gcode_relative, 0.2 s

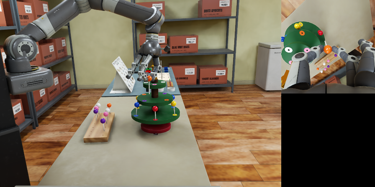R 500 -383 319, -20 -4 -98, -98 -8 20, 23, tips 0 -26 176, 30 100 173, 0 21 178, -30 111 169. Base. Camera -308 -1205 580, 65 71 -28, 73 -68 -4

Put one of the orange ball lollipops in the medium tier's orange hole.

G91 G1 X49.8 Y-11.2 Z0.1 A-0.2 B0.0 C-1.5 S8.6
